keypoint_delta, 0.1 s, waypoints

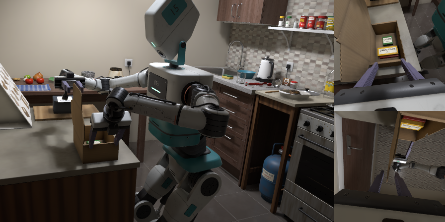R -346 292 1209, 43 0 -90, 90 1 43, 39. L -197 452 1064, -25 81 53, 90 -1 44, 84. Base. Camera 1385, 2 28 96, 100 -9 0

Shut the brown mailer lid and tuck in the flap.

R500500499536503517465503484 L500506502504505498496503494 B500500500
